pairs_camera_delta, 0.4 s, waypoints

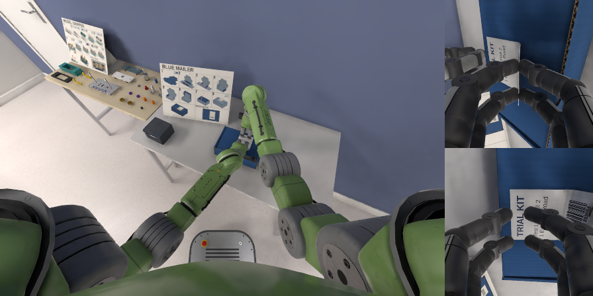R 128 -77 856, 2 50 87, -34 82 -46, 11, tips 18 -14 146, 18 13 147, -18 14 147, -18 -14 146. L 96 1 819, 29 -19 94, -28 92 27, 0, tips 18 5 146, 18 -6 146, -18 -5 146, -18 6 145. Base. Head 0 58. Camera 796, 0 -53 -85

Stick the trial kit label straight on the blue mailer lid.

R: position x=-1 y=+14 z=+23 rotation rx=+0.1 ry=-0.2 rz=+0.5 grip=+1 thumb thumb_x=+0 thumb_y=+0 thumb_z=+0 index index_x=+0 index_y=+0 index_z=+0 middle middle_x=+0 middle_y=+0 middle_z=+0 ring ring_x=+0 ring_y=-1 ring_z=+1 | L: position x=+1 y=+0 z=+0 rotation rx=+0.0 ry=+0.1 rz=+0.1 thumb thumb_x=+0 thumb_y=-11 thumb_z=-6 index index_x=+0 index_y=+19 index_z=-10 middle middle_x=+0 middle_y=+16 middle_z=-8 ring ring_x=+0 ring_y=-16 ring_z=-9 | base forward=+0 left=+0 turn_left=+0.0 | head pan=-0.1 tilt=-0.1
